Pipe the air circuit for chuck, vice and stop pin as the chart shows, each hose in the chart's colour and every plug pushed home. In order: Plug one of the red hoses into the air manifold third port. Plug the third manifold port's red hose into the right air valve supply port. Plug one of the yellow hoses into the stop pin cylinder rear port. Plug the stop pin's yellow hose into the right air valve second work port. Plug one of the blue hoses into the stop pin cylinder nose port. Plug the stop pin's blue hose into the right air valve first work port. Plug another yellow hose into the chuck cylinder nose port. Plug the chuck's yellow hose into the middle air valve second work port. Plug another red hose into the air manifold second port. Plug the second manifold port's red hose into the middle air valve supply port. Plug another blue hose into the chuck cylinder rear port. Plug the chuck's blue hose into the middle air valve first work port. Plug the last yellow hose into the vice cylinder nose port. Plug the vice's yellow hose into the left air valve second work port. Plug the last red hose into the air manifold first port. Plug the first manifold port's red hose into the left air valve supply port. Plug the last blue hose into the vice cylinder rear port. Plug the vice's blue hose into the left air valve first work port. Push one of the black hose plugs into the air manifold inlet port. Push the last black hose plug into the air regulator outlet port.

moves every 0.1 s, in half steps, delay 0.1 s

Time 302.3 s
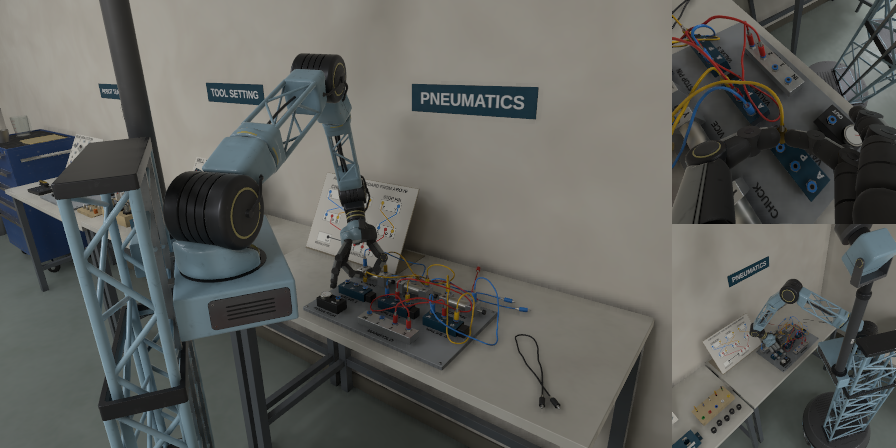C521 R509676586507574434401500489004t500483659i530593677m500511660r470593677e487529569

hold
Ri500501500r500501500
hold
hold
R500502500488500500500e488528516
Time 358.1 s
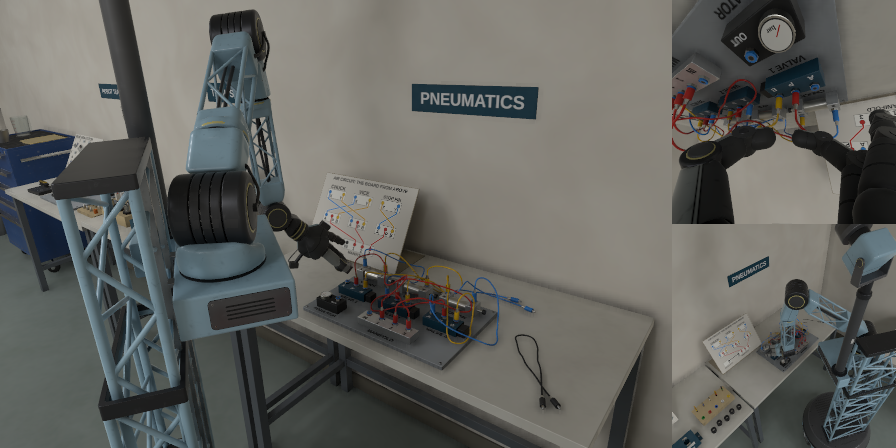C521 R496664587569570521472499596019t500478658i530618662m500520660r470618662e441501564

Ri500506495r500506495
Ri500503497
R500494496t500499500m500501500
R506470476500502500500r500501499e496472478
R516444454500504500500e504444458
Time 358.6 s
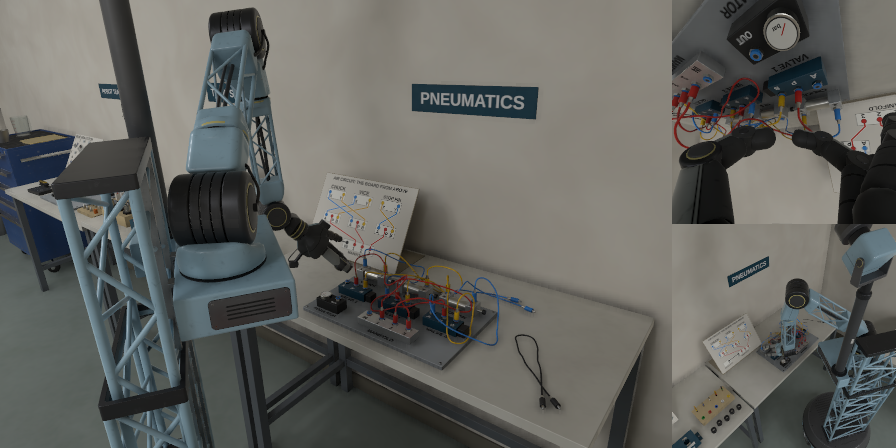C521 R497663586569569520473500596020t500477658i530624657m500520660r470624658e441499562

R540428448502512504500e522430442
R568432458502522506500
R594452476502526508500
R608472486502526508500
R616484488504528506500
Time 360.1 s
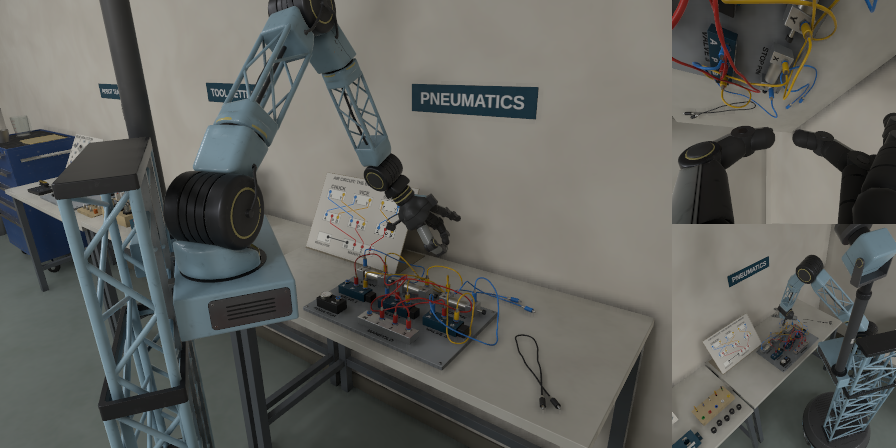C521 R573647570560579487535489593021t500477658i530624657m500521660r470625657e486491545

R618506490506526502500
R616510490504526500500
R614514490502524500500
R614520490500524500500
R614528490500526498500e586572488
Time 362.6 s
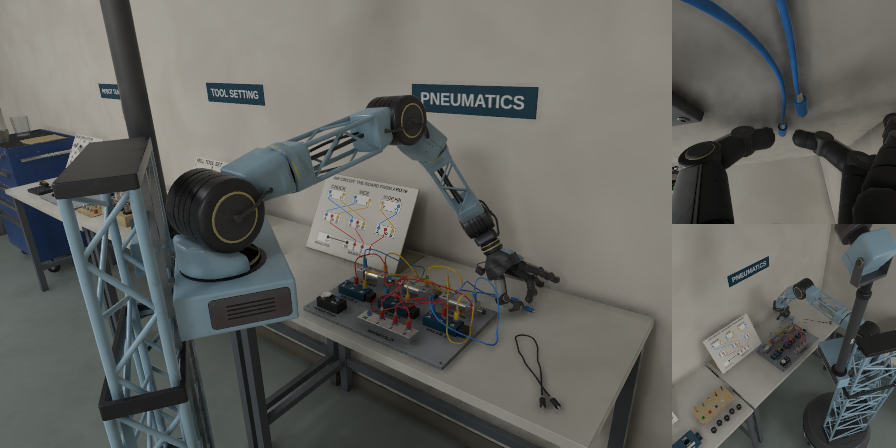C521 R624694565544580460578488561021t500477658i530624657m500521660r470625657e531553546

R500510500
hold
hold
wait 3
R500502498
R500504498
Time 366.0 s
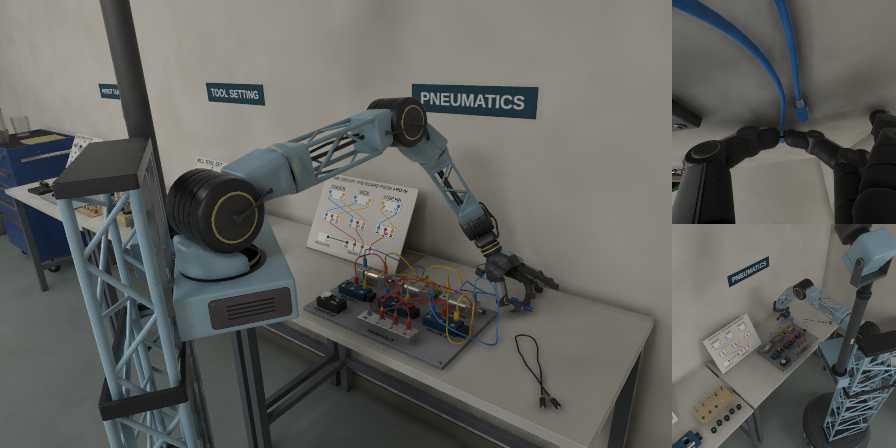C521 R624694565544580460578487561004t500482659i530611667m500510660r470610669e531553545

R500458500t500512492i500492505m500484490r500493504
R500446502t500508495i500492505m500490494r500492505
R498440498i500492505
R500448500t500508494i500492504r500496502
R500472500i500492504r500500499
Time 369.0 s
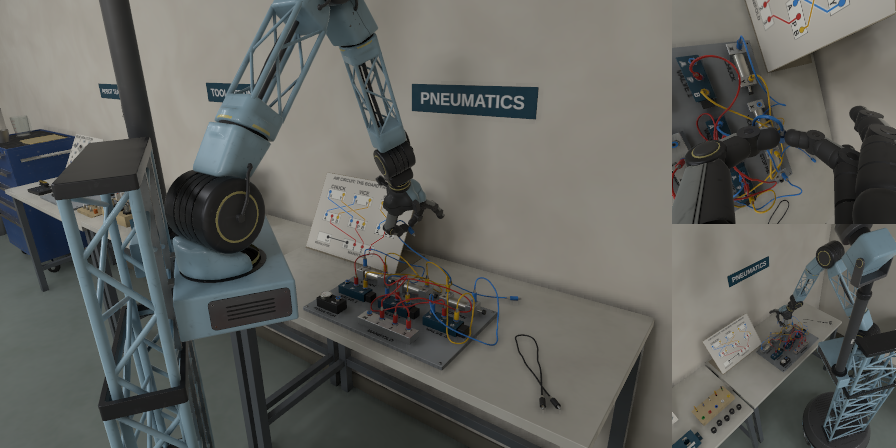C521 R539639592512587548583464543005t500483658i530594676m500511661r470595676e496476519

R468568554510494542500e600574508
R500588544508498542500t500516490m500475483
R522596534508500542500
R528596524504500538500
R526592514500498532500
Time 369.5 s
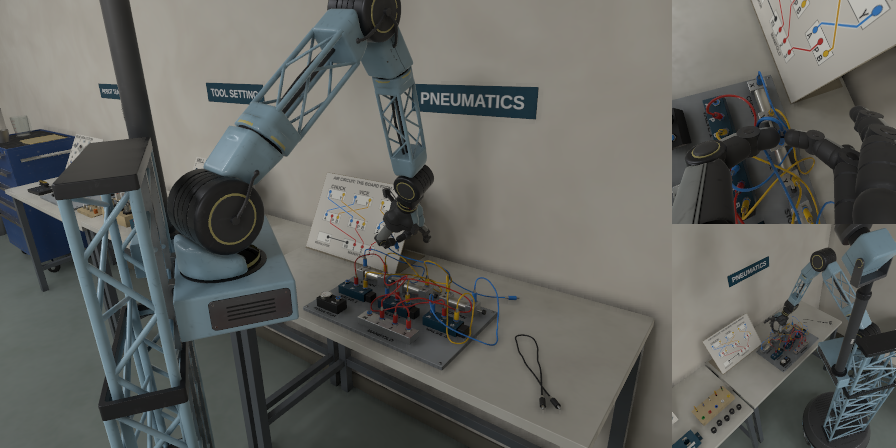C521 R537659603482582554590491543004t500483659i530594676m500511661r470595676e518498526

R518578508500498520500
R508562504500500508500t500513492i500498501m500480487r500498501
R506536500t500511494m500484491r500497501
R502516500t500509495m500486492r500498501
R502502502m500487493
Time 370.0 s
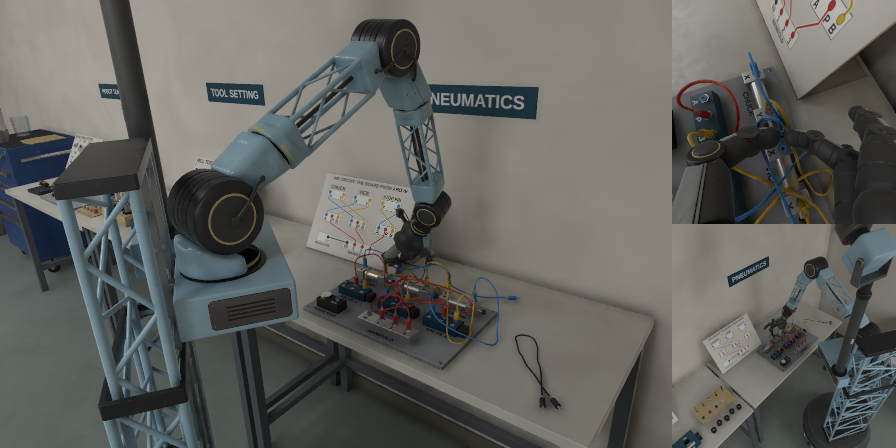C521 R539673604474581553590500544004t500483659i530593677m500510661r470593677e525512530

Ri500501500r500501500
Ri500501499
hold
R502502498
R504506492
R506510488
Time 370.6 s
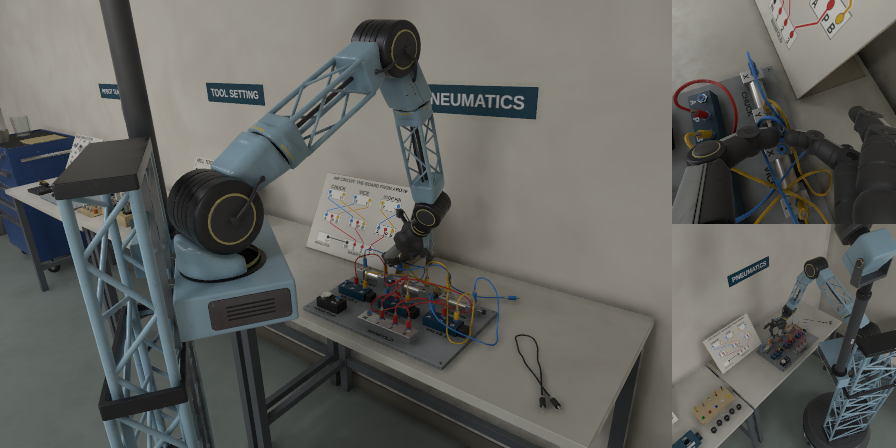C521 R539673604475581553590500544004t500483659i530593676m500510661r470594677e525512530

R508512486
R508512488
R506512492
R502512496
R500510498
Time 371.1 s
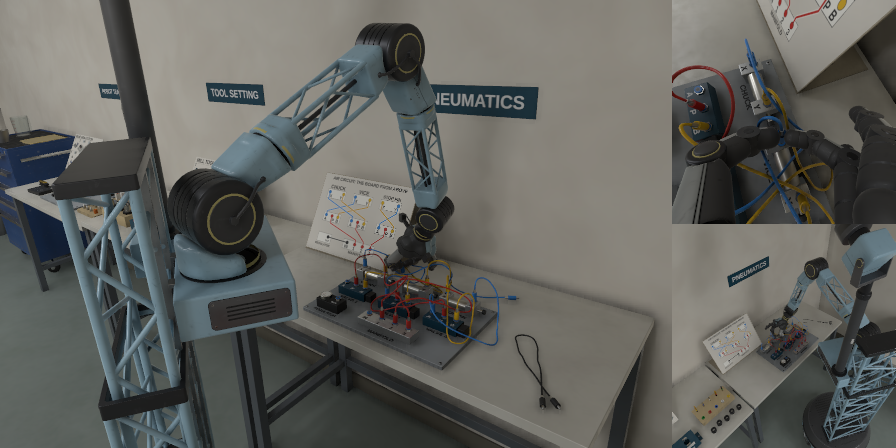C521 R541676601475581553590500544004t500483659i530594676m500510661r470594677e527514530

R500508498
R502504496
R502504494t500510494i500501500m500485491r500501499
R504502492t500512493m500483489
R504502492t500513492m500480487
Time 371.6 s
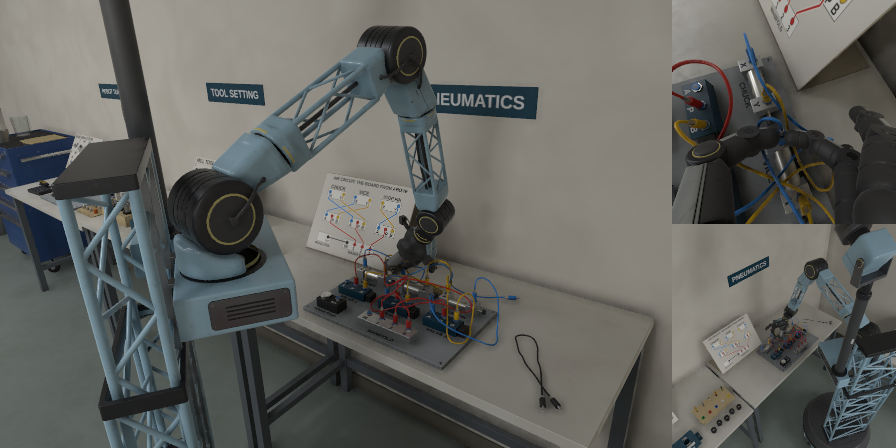C521 R541677601475581553590499544004t500483659i530594676m500511661r470594677e528515529

R506504492t500515491m500478486
R504504492t500516490m500476484
R504506494t500517489m500475482
R502510498e510508496
R500514500
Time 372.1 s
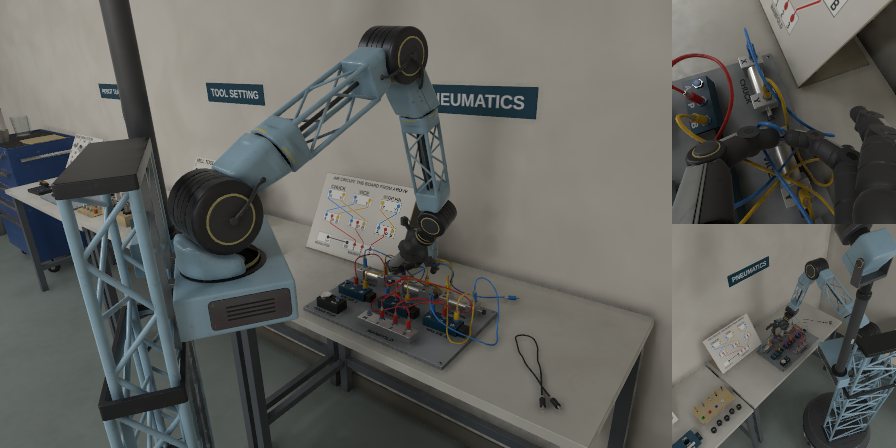C521 R542677599474581553590500544004t500483659i530595676m500510661r470595676e529515529

R500518500
R500520500
R502518500
hold
R500516500
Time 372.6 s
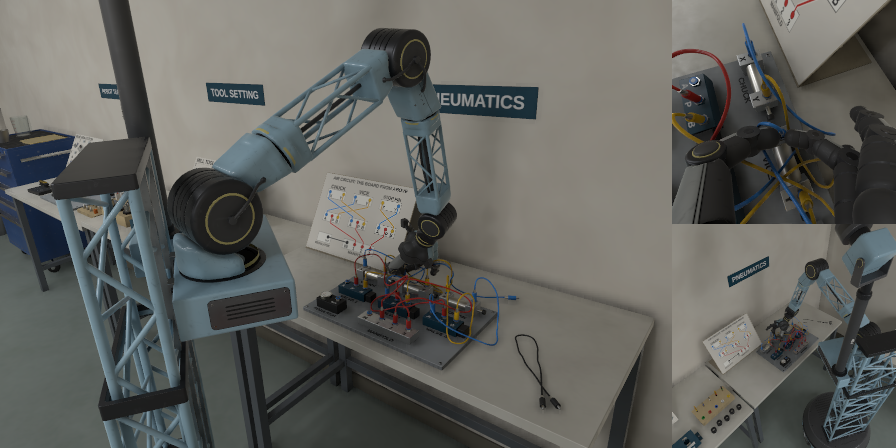C521 R542679599474581553590500544005t500483659i530595676m500511661r470595676e530517529

hold
hold
R500508500
R500500500
R500498500
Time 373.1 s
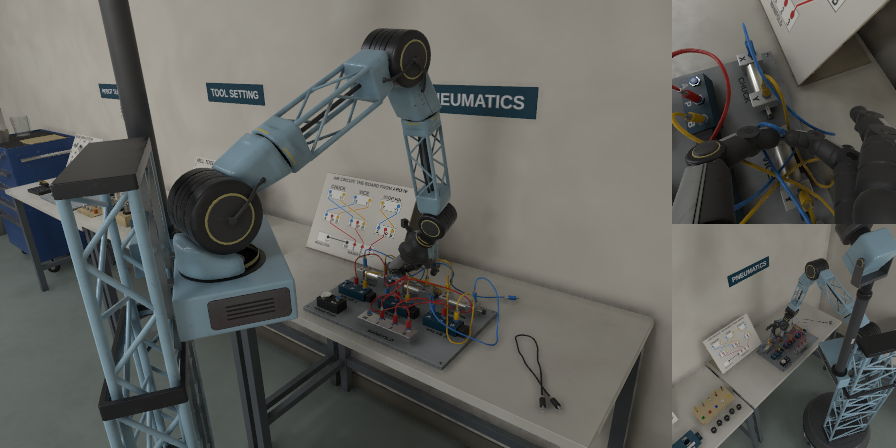C521 R542679599474581553590500544005t500483659i530595676m500511661r470595676e530516529

R500496500
Rt500516490i500499500m500477484r500499501
Rt500514491m500479486
Rt500516490m500477484
Rt500517489m500475482
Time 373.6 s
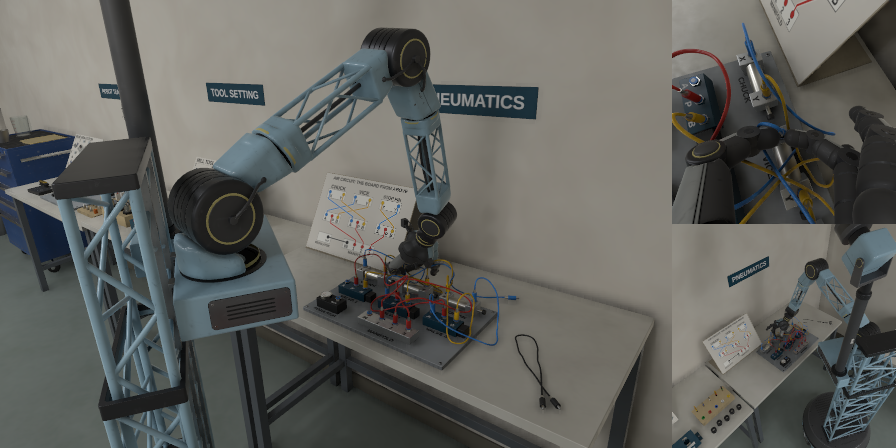C521 R542679599475581553590500544004t500483659i530594676m500510661r470594677e529516529

Ri500501500
R500500500r500501499
R502506500m500474482
R500506500t500516490i500503499m500477484r500504498
R500504498t500508495i500514493m500489492r500514493
R498504498t500499498i500523486m500504498r500520489
Rt500495499i500522486m500509499r500522487
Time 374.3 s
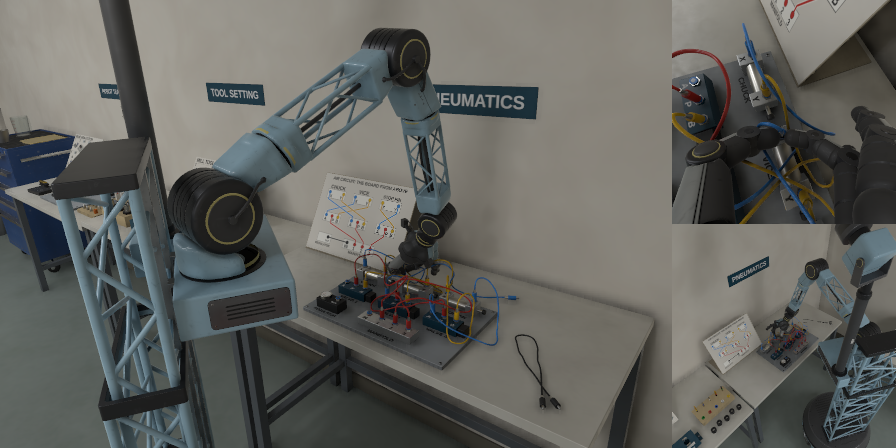C521 R542679599475581553590500544004t500483659i530602673m500511661r470602673e530516529

R500494496i500516489m500510499r500517488
R504480492t500494500i500510492m500508501r500512490
R506460484t500496500m500503500
R506442478t500499500i500503497
R496426472
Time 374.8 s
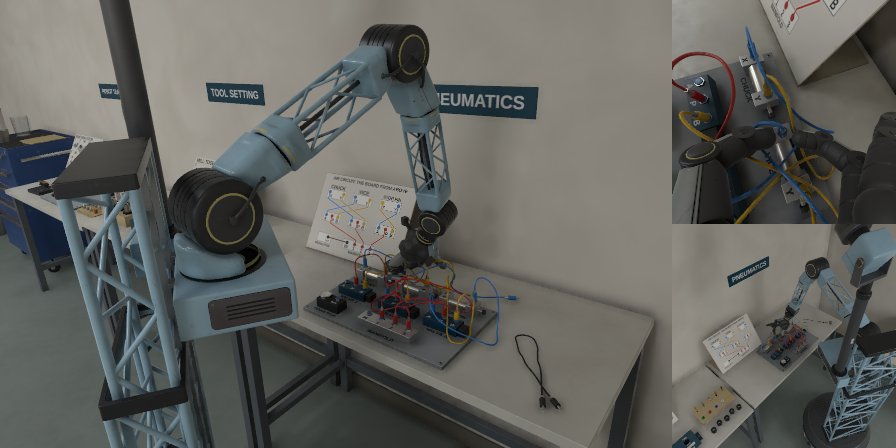C521 R542674597475581553590499544020t500477657i530622659m500520660r470623658e527510526

R478416466e466424464
R474430470i500504496
R484464482
hold
hold
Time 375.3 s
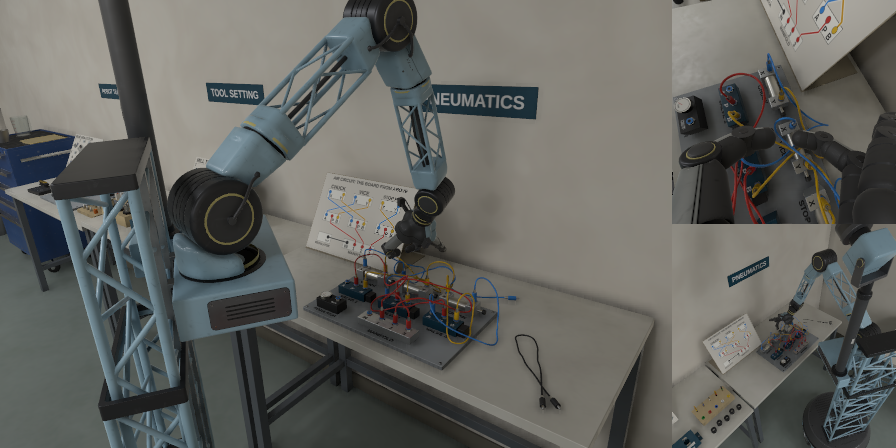C521 R539659591475581553590499543019t500478658i530622659m500520660r470624657e522498521

hold
R484470482500498498500t500499500m500501500
R474444468500498494500
R492436466502496482500
R526450476502492472500
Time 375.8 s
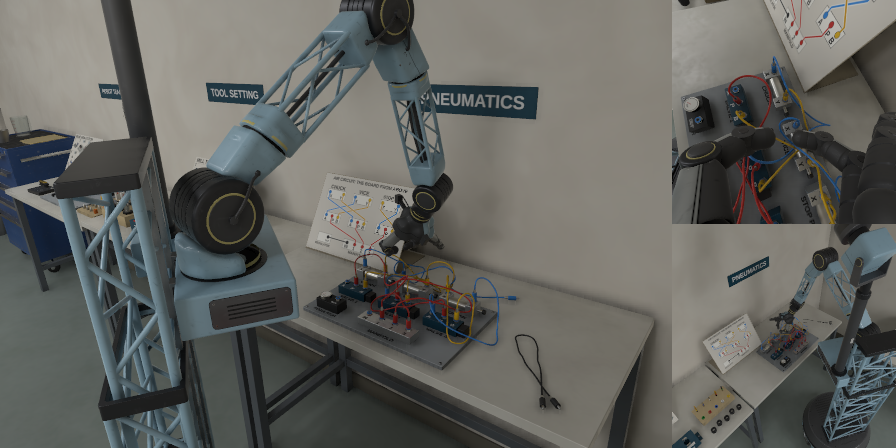C521 R536652587477582553589496544020t500477658i530622659m500521660r470624657e516489516

R558474488500488466500
R574486494498488464500
R580494494496488462500
R584496496494490462500
R584498496492490462500e508502492
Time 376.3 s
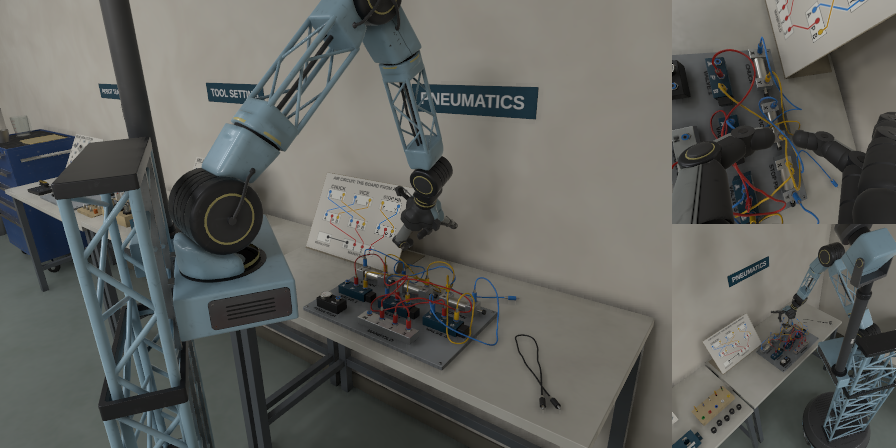C521 R552647584497586551580471553021t500477658i530622659m500521660r470624657e514485513

R584498496490490462500
R586498494490490464500
R586500496488490464500
R584500500486490466500
R580500498486492468500
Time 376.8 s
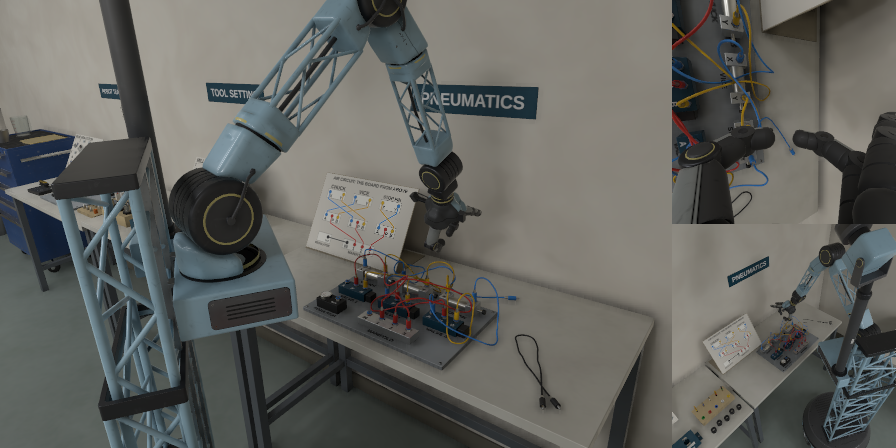C521 R574647583520588544562454563021t500477658i530622659m500521660r470624657e517487512

R584502498484492468500
R588506498482492466500e468526576
R594508500478492466500e464536588
R598514498476492468500e456550606
R594524500472492470500e452566618
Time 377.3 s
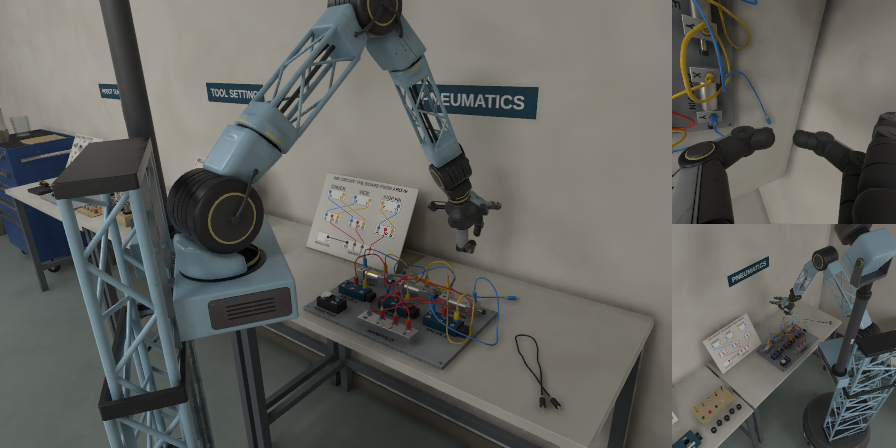C521 R596649581539586532544451575021t500477658i530622659m500521660r470624657e512494527

R586536502470494472500e458580616
R574552502468494474500
R558568500466494478500
R538582504464492482500
R524586504464492486500
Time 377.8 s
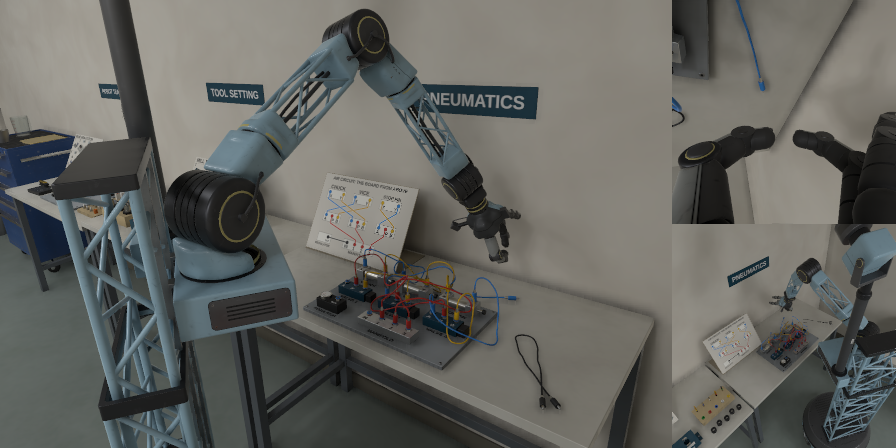C521 R615661580554583513530466589021t500477658i530622659m500521660r470624657e510515548

R516588504466494488500
R510584504470496492500
R504562504480496494500
R502530500
hold
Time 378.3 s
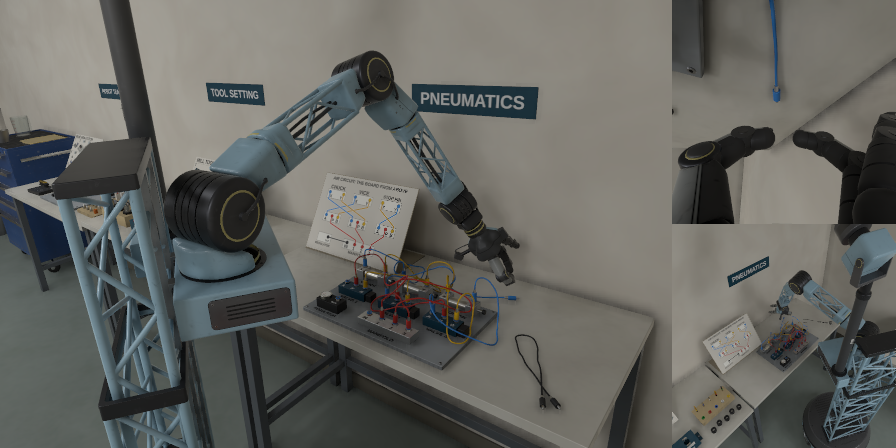C521 R618680580559580496524487596021t500477658i530622659m500521660r470624657e512532556

hold
hold
hold
R498518498
R496538498
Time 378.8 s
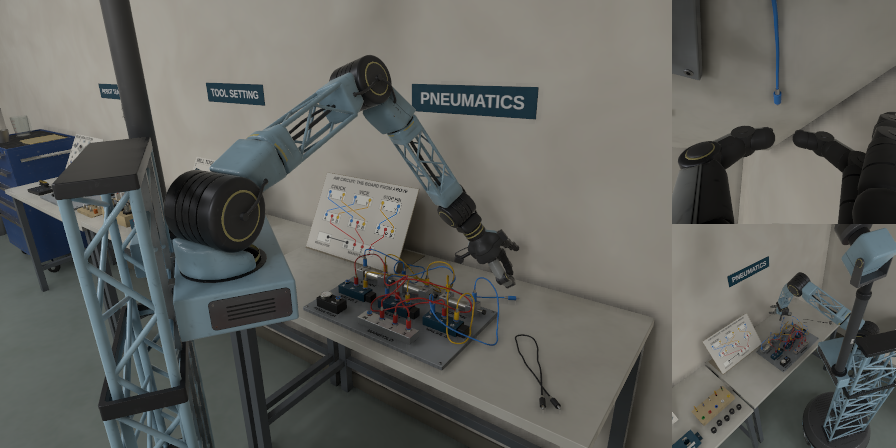C521 R618680581560580496524487596021t500477658i530622659m500521660r470624657e511533556

R496552498
R496548500
R498542498
R500538498
R500530500
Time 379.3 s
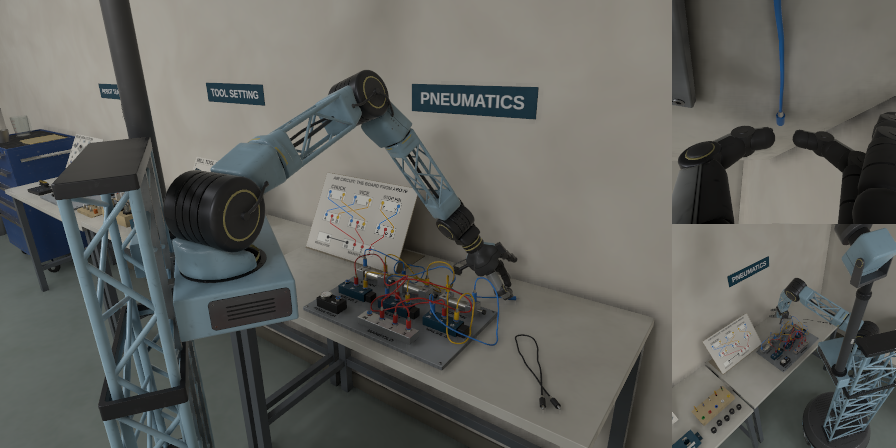C521 R617691580560580496524487596021t500477658i530622659m500521660r470624657e510544561

R500520500
R500510500
R500508498
hold
hold
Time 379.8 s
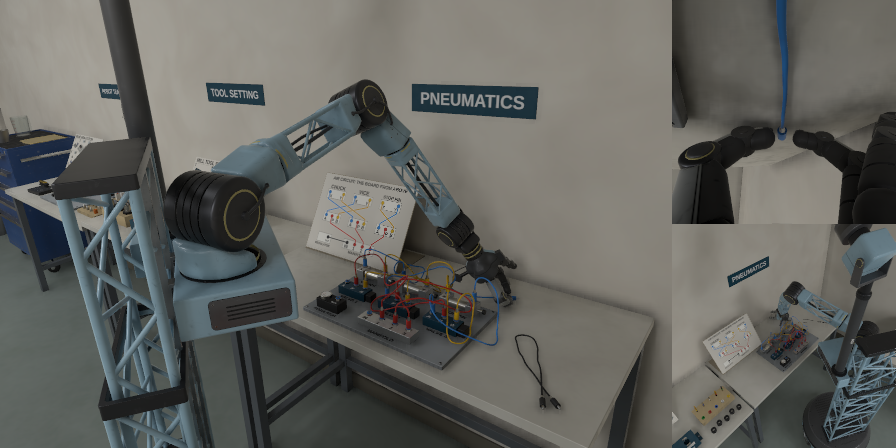C521 R617696580560580496524487596021t500477658i530622659m500521660r470624657e509548563

R500498500
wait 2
R500502500
R500504498
R500504498
hold
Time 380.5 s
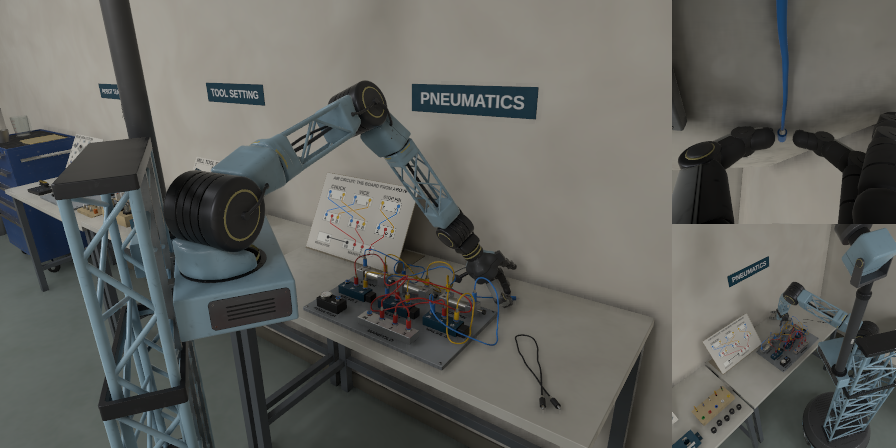C521 R617696580560580496524487596021t500477657i530622659m500521660r470624657e509548563

hold
R500502500t500503501i500503497m500497501
Rt500505501m500496501
Rm500495500
Ri500503497m500495500
Rt500503500m500495499
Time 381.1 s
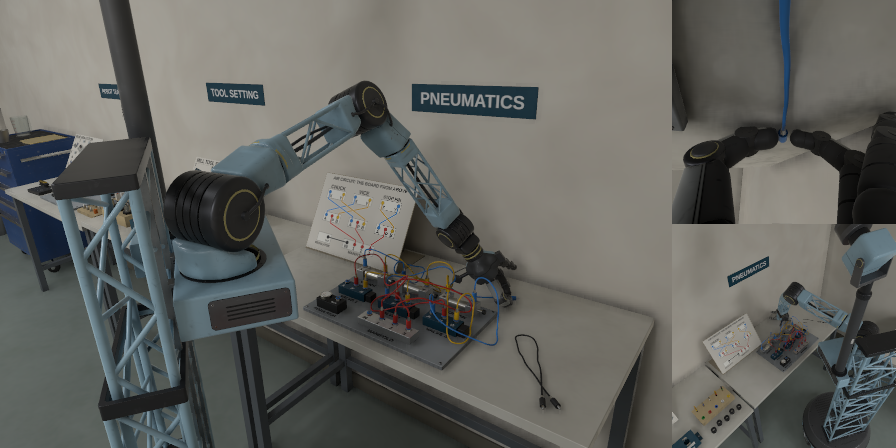C521 R617696580560580496524487596011t500482658i530621660m500516660r470624657e509548563

Rt500503500m500495500
Rt500503500m500495500
Rt500504500m500495500
Rt500501499m500496498r500499501
Rt500507496i500500499m500487492r500496504
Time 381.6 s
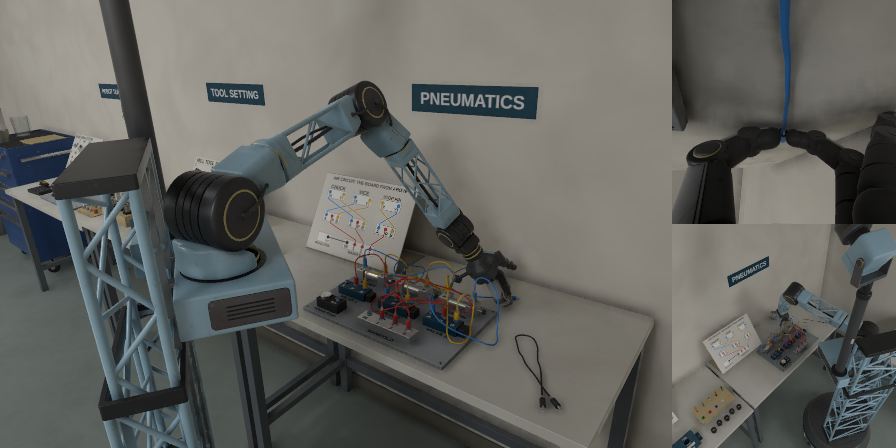C521 R617696580560580496524487596005t500484658i530621661m500512661r470624657e509548563

Rt500512491i500497503m500479485r500493506
Rt500514491i500494505m500477484r500492506
R500498500t500515491i500493505m500476484r500492506
R500492500i500492506r500492506
R500484498i500492505r500492505
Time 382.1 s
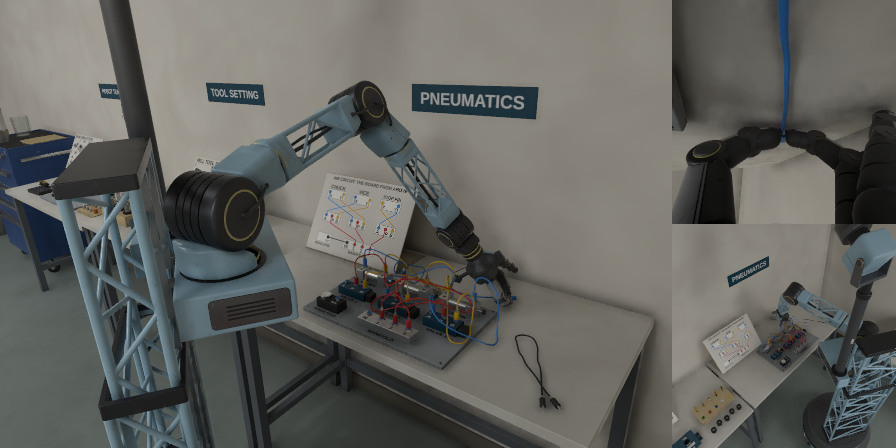C521 R617696580560580496524487596005t500484658i530614666m500512660r470614665e509547563

R500476498t500516490i500493505r500492505
R500468500t500513492i500494504m500480487r500492505
R500458500t500509494i500492505m500485491r500492505
R502448498t500507495i500495503m500488493r500492505
R500440498r500491504
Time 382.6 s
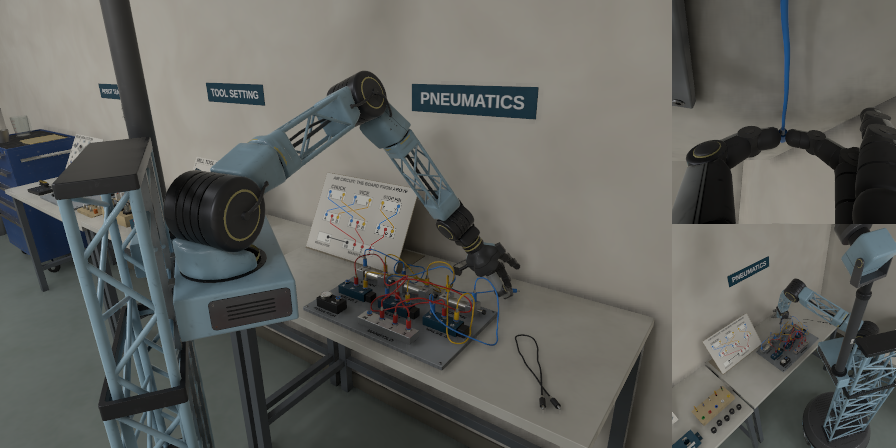C521 R617687580560580496524487596005t500484658i530603673m500512661r470602673e509539560

R500450500i500499500r500492504
R498472500
hold
Ri500497501
Ri500496502
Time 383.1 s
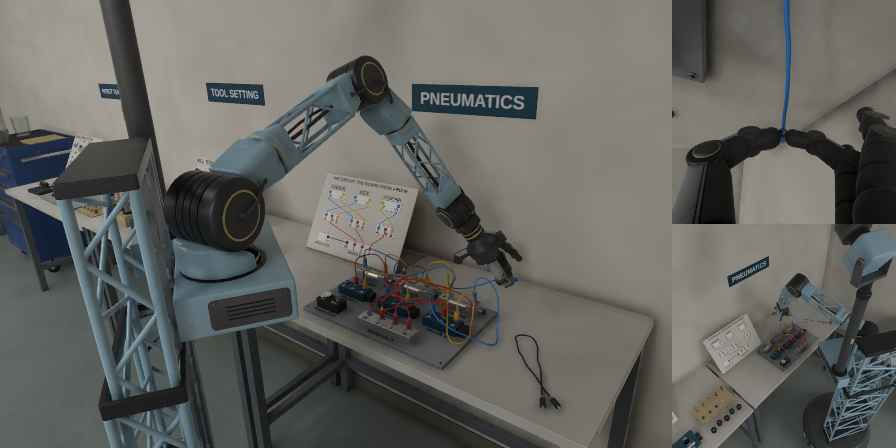C521 R617680580560580496524487596005t500484658i530602673m500512661r470594676e510533558

R498494500498500500500
R486462500488494498500i500496502e494466490
R472426498478488496500e476434486
R456404496470484494500t500508495m500487492e464418484
R444406492464484496500t500510494i500498501m500485491
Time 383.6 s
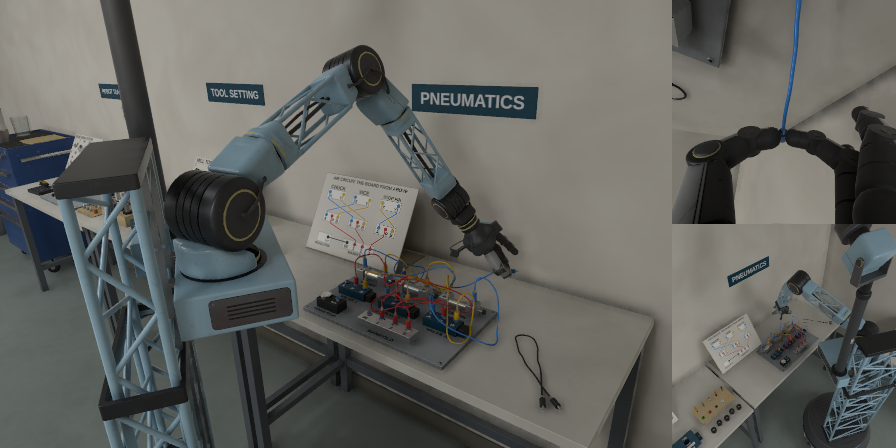C521 R612668579562578490517499599005t500484658i530596676m500512660r470594677e505523556

R438410494462482498500t500511493m500482489
R434412494460482500500t500513492m500480487
R424420496462484504500t500514491m500478485
R418434500462484506500t500516490m500476484
R412448502462484510500
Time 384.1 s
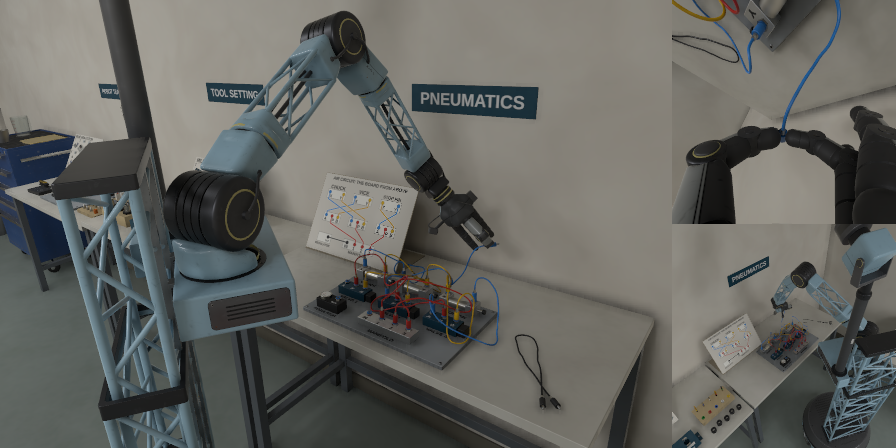C521 R595648578564573477501530595005t500484658i530595677m500512660r470594677e495505551

R406458504462482512500
R404466506464482514500
R404474508464482514500
R404482510466484516500
R404486512466484518500
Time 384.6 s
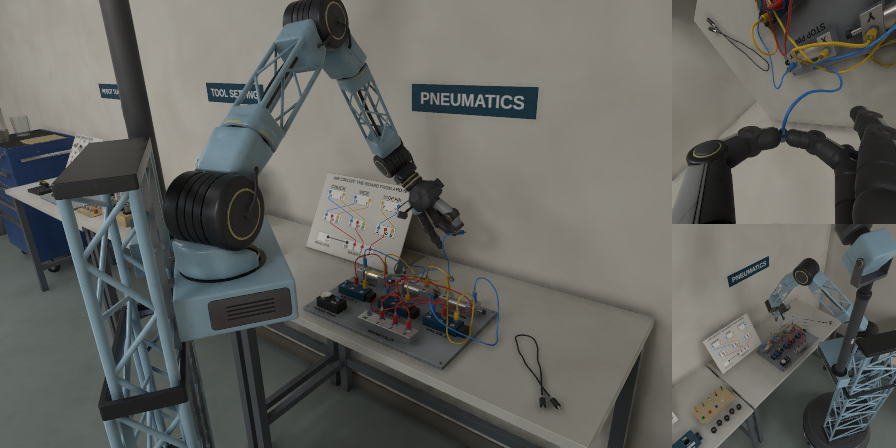C521 R571639580560572465481556581005t500484658i530595677m500512661r470594677e487497549

R404488510468482520500
R406490510468482520500
R406494512470482522500
R404496514470482524500
R404498512472482526500
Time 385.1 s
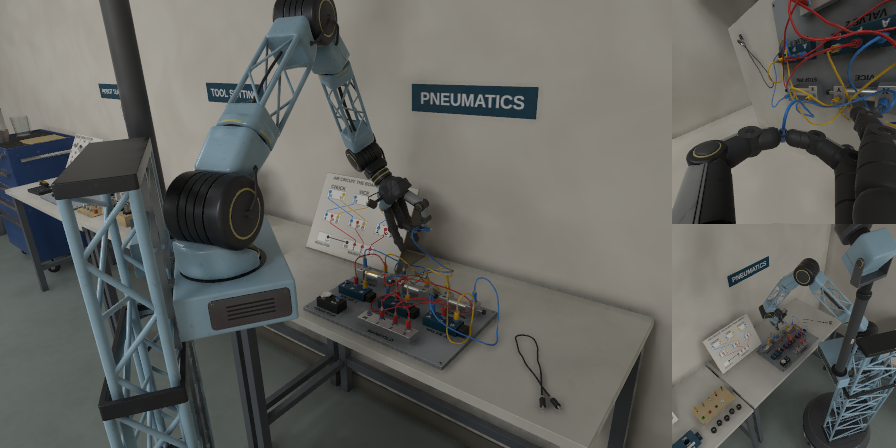C521 R547637583554572456457568559005t500484658i530595677m500512661r470594677e482494550

R406500512472482526500
R408502512474482526500
R408504514476482528500
R408504514478482530500
R410506514478482530500
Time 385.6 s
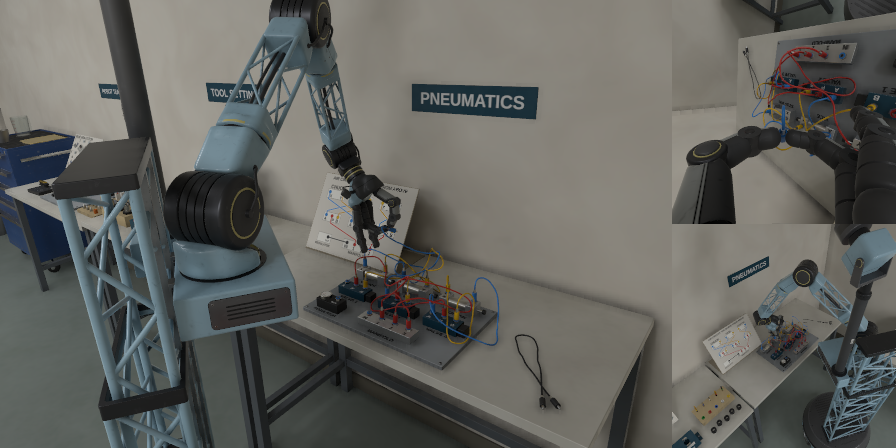C521 R524637586545573449433566535005t500484658i530595677m500512661r470594677e479495551

R412508514478482532500
R412510514480482532500
R416514514482480532500
R420518516484480532500
R426528518484482534500
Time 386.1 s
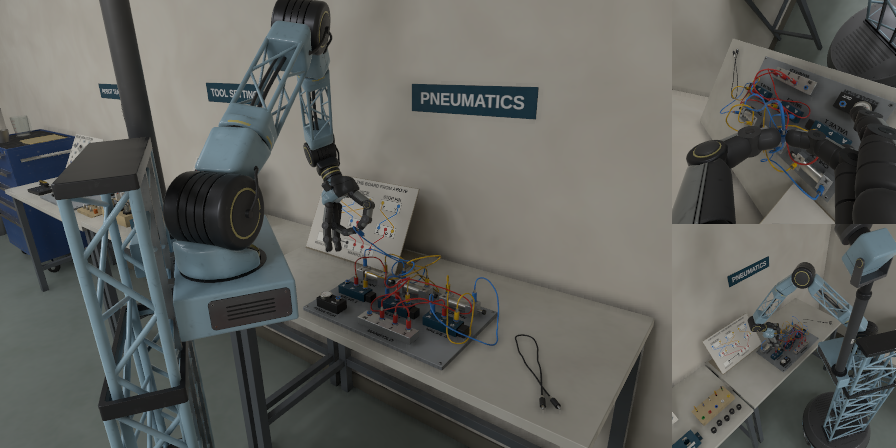C521 R502640590535575444413549512005t500484658i530595677m500512661r470594677e480499554

R438538520484484534500
R462556520484486536500
R486568522486488538500
R508578520488490538500
R516582516490492538500
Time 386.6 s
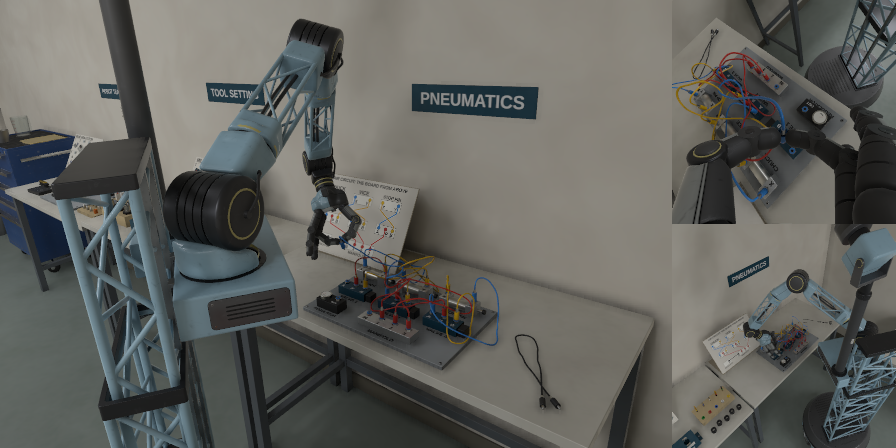C521 R494654595518576438402520495005t500484658i530595677m500512661r470594677e489515561

R514582510490492534500
R512580508490492526500
R508570504494494514500
R502556502
R500530500t500516490m500475483
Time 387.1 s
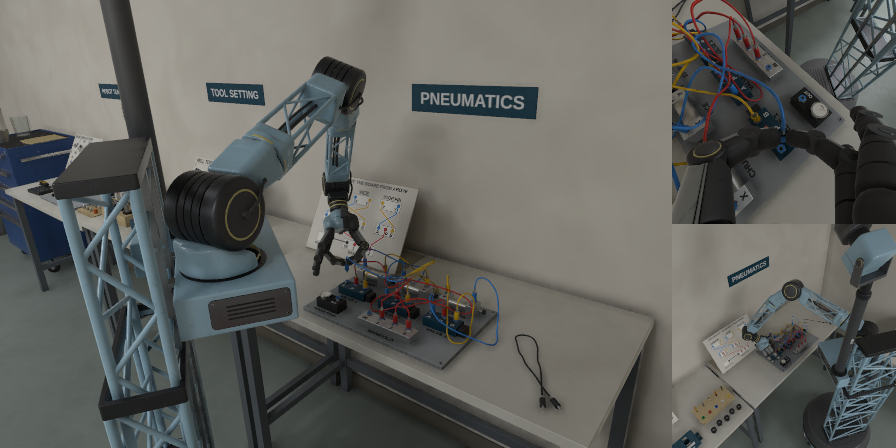C521 R496672597507574433401500490005t500484658i530595677m500512661r470594677e498535566

R500512498502500500500
Rt500515491i500499500m500477485
Rt500513493m500480488r500499500
Rt500510494i500498501m500485491r500497501
Rt500508495m500487493r500499500
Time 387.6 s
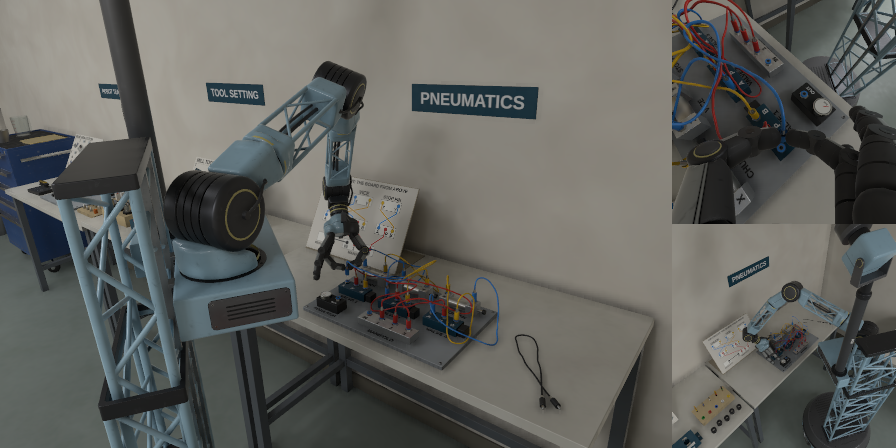C521 R496673597507575434401500489005t500484659i530594677m500512661r470593677e498536566

R500504502i500499500
R502510506i500500499r500501500
R500516510
R500518510
R500518508
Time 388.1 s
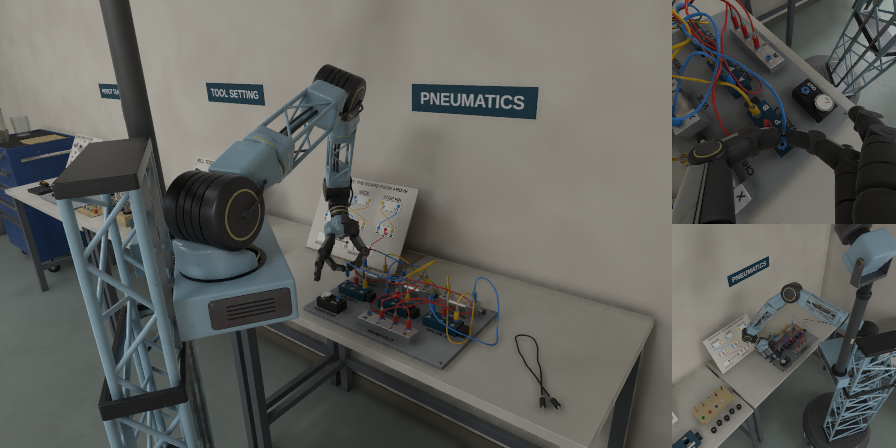C521 R496676599507575434401500490005t500484659i530593676m500512661r470594677e498539567

R502514504
R502512500
R500510498
R500508500
R500504500t500509495i500501500m500485492r500501499
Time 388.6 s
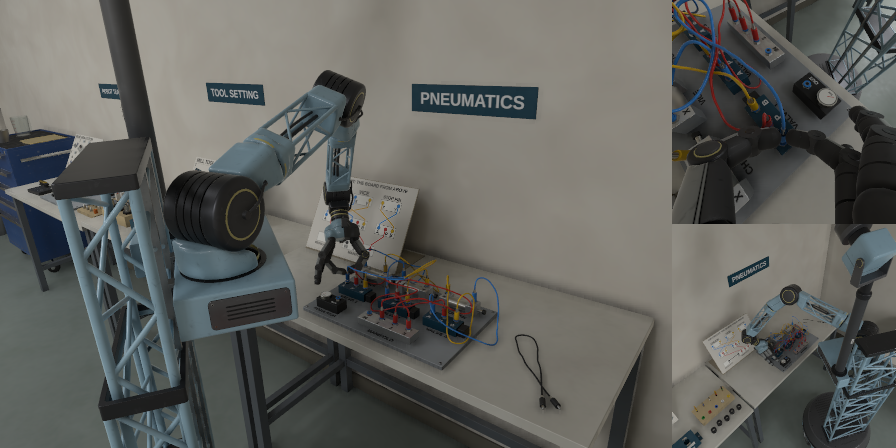C521 R496679600507575434401500490005t500484659i530593676m500512661r470594677e497541568

Rt500510494m500483490
Rt500512493m500481488
Rt500513492m500478486
Rt500515491m500476485
Rt500516490m500474483
R500504502
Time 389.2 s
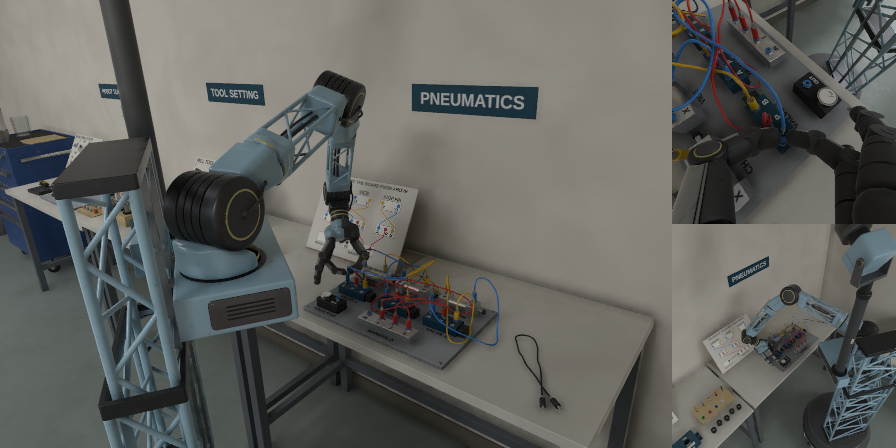C521 R496679600507575434401500490004t500484659i530594676m500512661r470594676e497541568

R500504504m500474482
R500506506
R500506508
R500508504
R500510502
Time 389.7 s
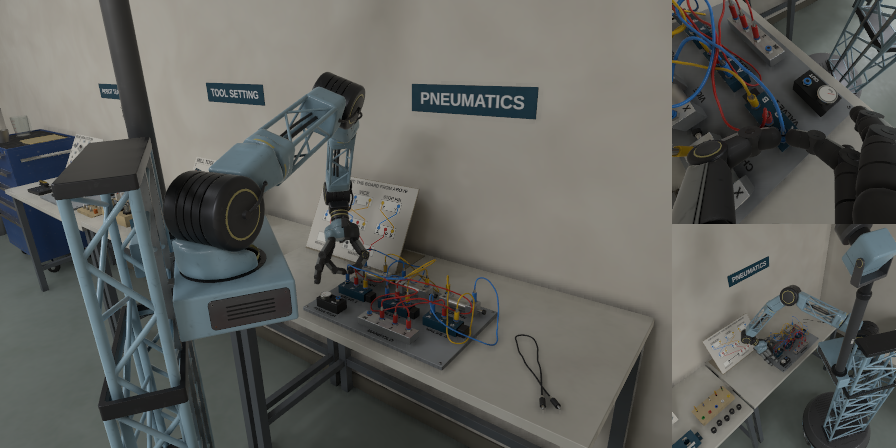C521 R496679601507574434401500490004t500484659i530594676m500512661r470594676e497543569

R500514500
R500518500
R500520498
R500516498
hold
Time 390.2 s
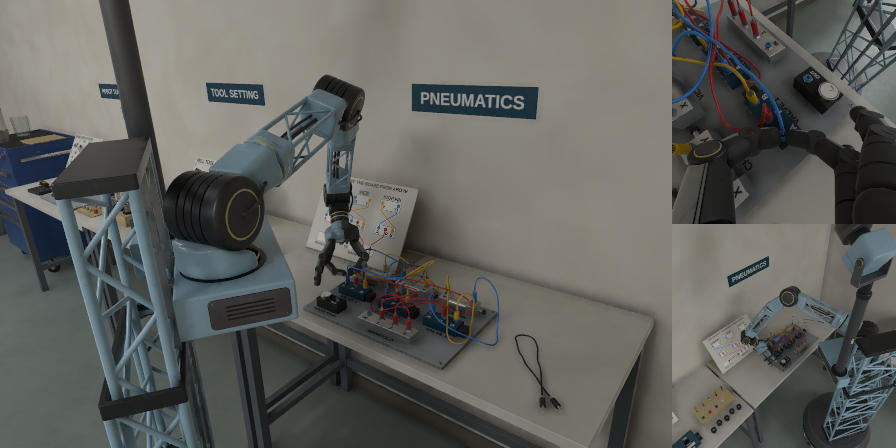C521 R496681601507575434401500490005t500484659i530594676m500512661r470594676e497544569

hold
R502506498
R502500498
R502496498
hold
hold
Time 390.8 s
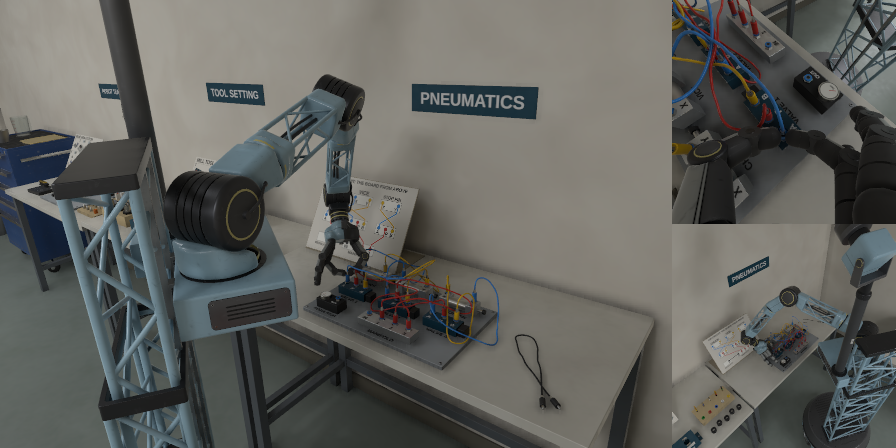C521 R496681601507575434401500490004t500484659i530594676m500512661r470594676e497544569

R500502498
R502506498m500475483
R502504500t500512492i500508496m500482488r500508496
R504502500t500502496i500517491m500496495r500520489
Rt500495499i500525484m500506499r500524486
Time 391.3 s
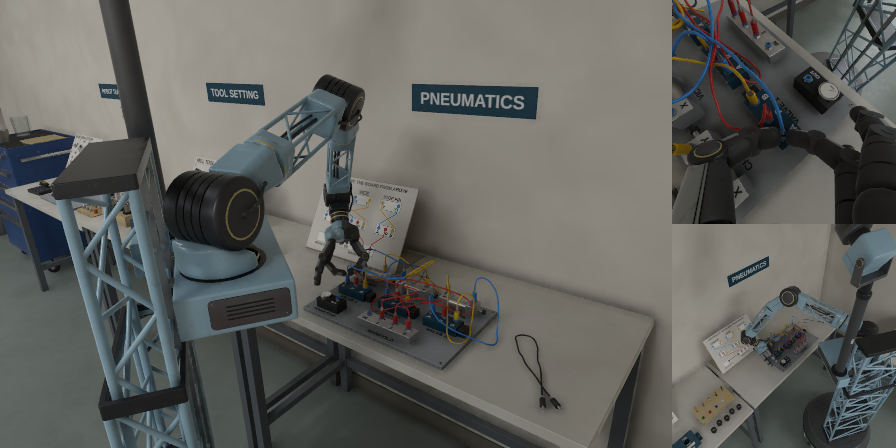C521 R496681601507575434401500490004t500484659i530598675m500512661r470598674e497544569

R504500500t500494499i500517489m500508499r500520487
R500486506t500493501i500514490m500508501r500514489e504494496
R498470514t500496501i500508494m500505501
R500450522t500498500i500506495m500501500r500504496
R506436526
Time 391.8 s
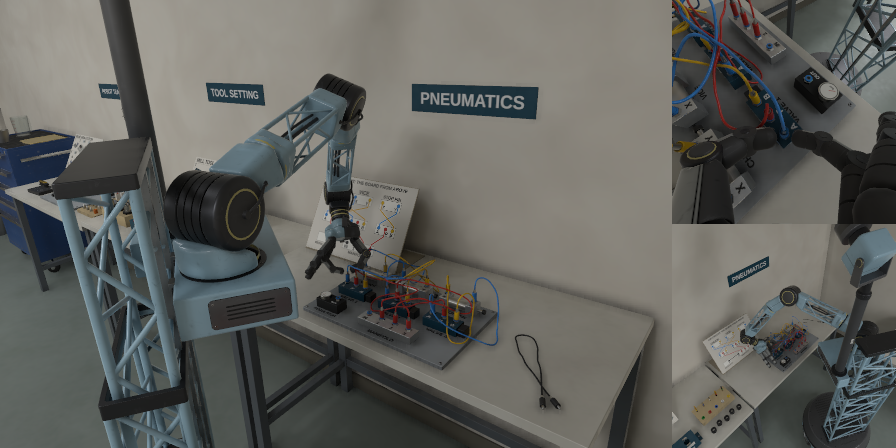C521 R496677603507575434401500490019t500478658i530623659m500520660r470624658e497542568

R522424526
R536422522
R530448514
R512480506
R500500500
